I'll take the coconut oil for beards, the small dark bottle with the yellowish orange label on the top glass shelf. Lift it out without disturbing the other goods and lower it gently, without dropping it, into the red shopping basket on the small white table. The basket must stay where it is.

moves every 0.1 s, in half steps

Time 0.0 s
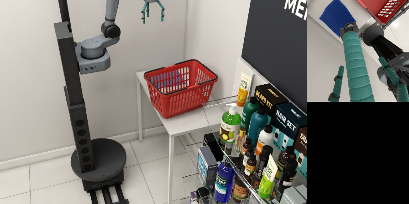C537 R490717774499600500532500405128e438650750

R500500500500500500460
R501498488500498500460
R502496467500492500460
R503492441500488500460
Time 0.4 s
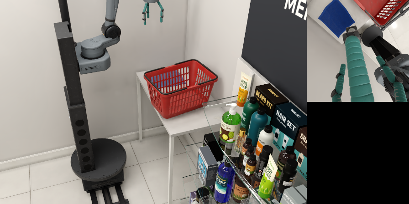C537 R490716769499600500536500407111e437650748

R506486416500484500460
R505484400500480500460
R505484393500476500460
R506484391497476500460
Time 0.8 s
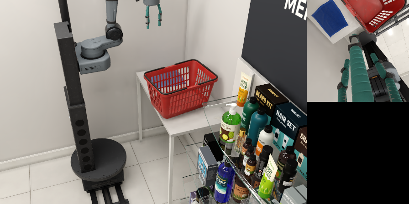C537 R491713748500600501551501414075e434649738

R506484391497478500460
R506486391499478502500
R507486390499476502500
R507484390497476500500
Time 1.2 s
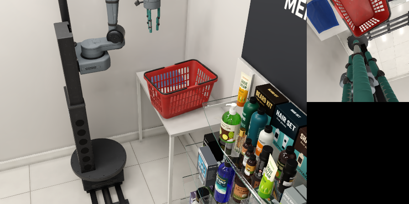C537 R493709724500600501565501424040e435649728

R506482391497476500500
R507484397497478500500
R507486404497480500500
R504490422497484500500
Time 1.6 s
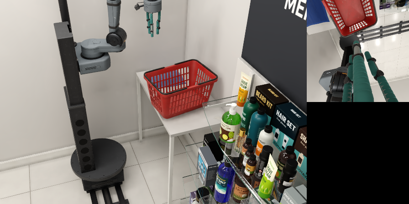C537 R494706702500600500576500435040e439649718

R502492445499488502500
R502494470500492500500
R501498488
hold
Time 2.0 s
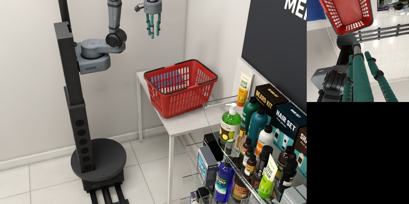C537 R494705696500600501579500439040e441649713

hold
hold
B500496500
B500491500
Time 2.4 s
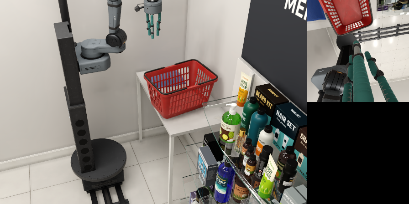C537 R494705696500600500579500439040e441649713

B500485500
B500478500
B500472500
B500467501
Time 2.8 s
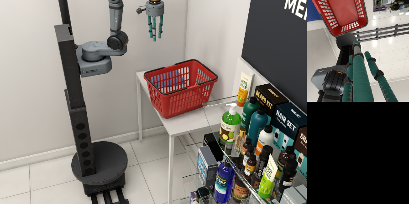C537 R498705686500600500579500439040e444649705

B500462501
B500456500
B500451500
B500447500
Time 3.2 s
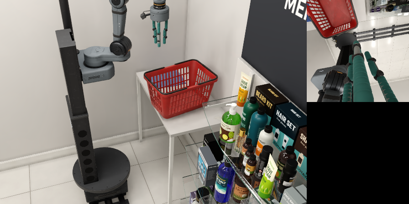C537 R504705667500600500579500439040e450649687

B500444501
B500440501
B499436501
B499433500
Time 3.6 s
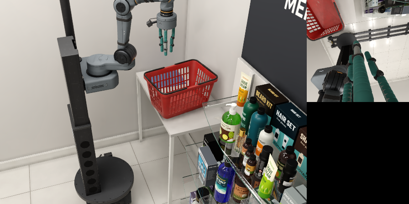C537 R513705642500600500579500439040e458649662

B500431500
B500430501
B500428501
B500427501
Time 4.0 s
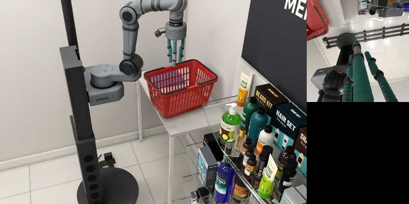C537 R523705612500600500579500439040e468649633

B499427500
B499428500
B500429501
B500430501
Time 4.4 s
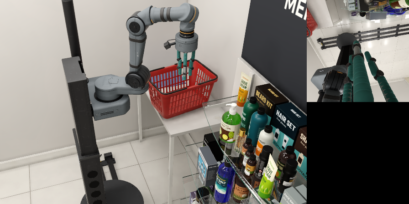C537 R533705582500600500580500439040e478649603

B499431501
R500500500 B499433500
B500436500
B500440501
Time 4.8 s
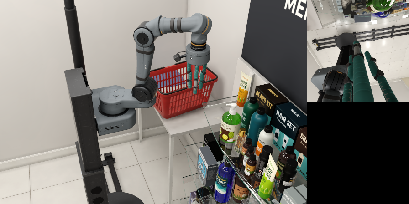C537 R542705554500600500580500440040e488649575

B499444501
B499448500
B500452500
B500456501
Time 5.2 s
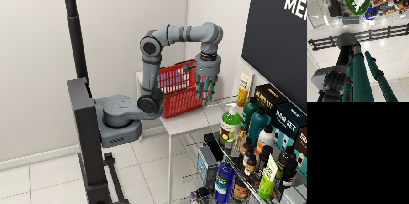C537 R549705533500600500580500440040e495649553

B499462501
B499467500
B500473500
B500479500
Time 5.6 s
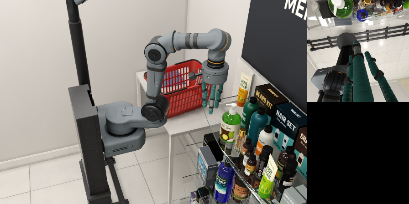C537 R554705521500600500580500440040e500649539

B500485500
B500491500
hold
hold
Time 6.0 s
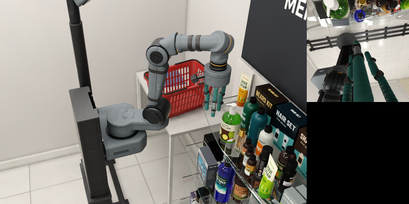C537 R555705518500600500580500440040e501649534

hold
hold
hold
hold
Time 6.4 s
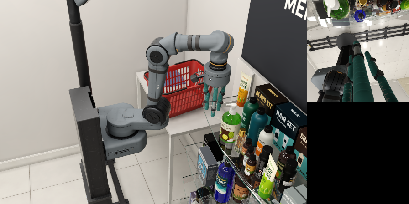C537 R555705518500600500580500440040e501649535

hold
R501500498
R504506483500498500500
R510512465500494500500
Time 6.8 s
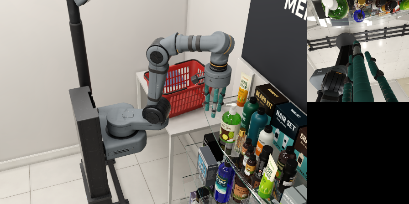C537 R555706516500600500581500441040e502649534

R517518446500490500500
R526524432500486500500
R538532429500482500500
R550538433500480500500
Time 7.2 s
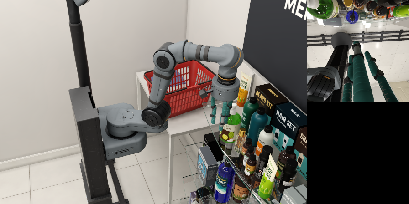C537 R562712501499600501587501451040e509650526

R563542442498480499500
R574544452498480499500
R578544462498480499500
R581544469500482497500
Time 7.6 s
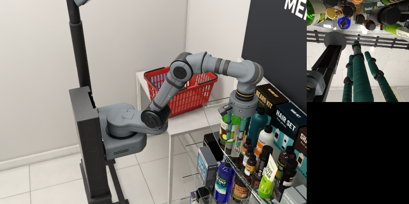C537 R578721491498600501593502464040e524655516

R576540473498484496500
R565534477498486496500
R549526486500490497500
R534516490500494497500
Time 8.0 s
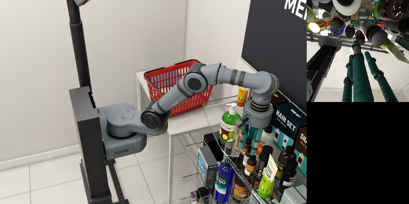C537 R590729487499600500596502472040e536663509

R518506496
hold
hold
hold
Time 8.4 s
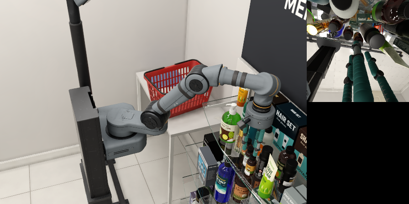C537 R591729486500600500596500473040e538664509

R510516500
R517532497501500498500
R514540498
R506540499
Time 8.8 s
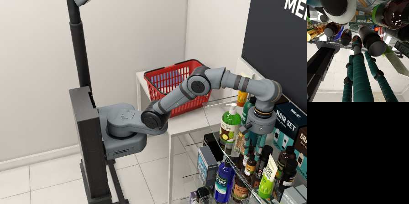C537 R594736486500600500596500473040e539665508

R500534500
R500526500
R500514500
hold
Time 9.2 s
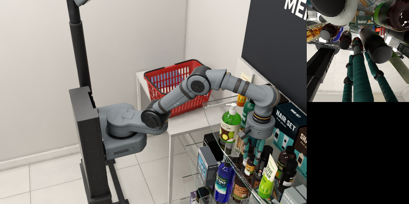C537 R594741486500600500596500473040e539665509

R500500500
R500500500498500499474
hold
R500500500500500500500
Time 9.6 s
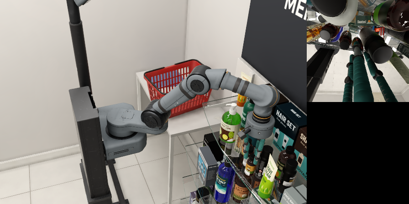C537 R594741486501600500596499473032e539665509

hold
hold
hold
hold
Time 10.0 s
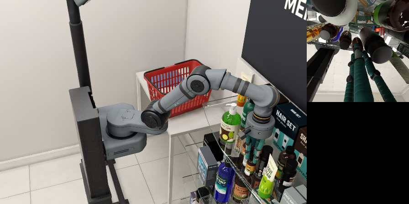C537 R594741486501600500596499473024e539665509

hold
hold
hold
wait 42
R496484499
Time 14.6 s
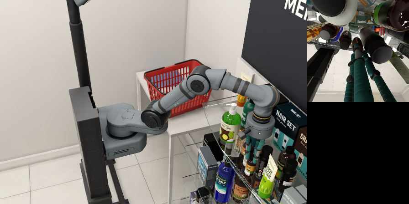C537 R594741486501600500596499473023e539665509

R488468499499502502500
R479454502500508500500
R470446504502514501500
R461446507502522501500
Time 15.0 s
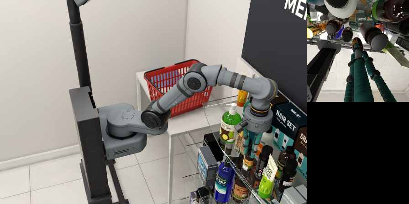C537 R590731486501600500595499468023e535662510

R455450512500528500500
R448456517499532502500
R445458522500534503500
R447462526502534501500
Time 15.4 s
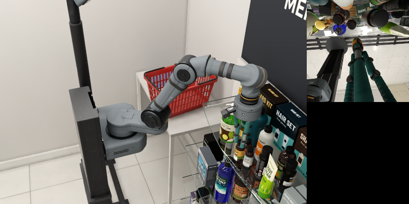C537 R579721490501600499585499447023e526656515

R446464531502534501500
R443466538500534503500
R444468548500534503500
R445472557500534503500
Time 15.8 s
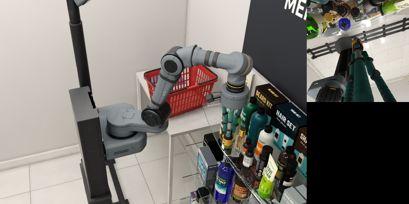C537 R567714498501600500568499427023e514651523

R446474565500534503500e452488554
R448476573502534501500e451490559
R449478582502534501500
R455480581500530503500
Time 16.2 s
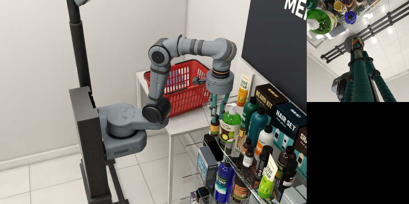C537 R556708513501600500547499412023e502649535

R463484572500526503500
R475490556502520501500
R483494537502514501500
R492498519
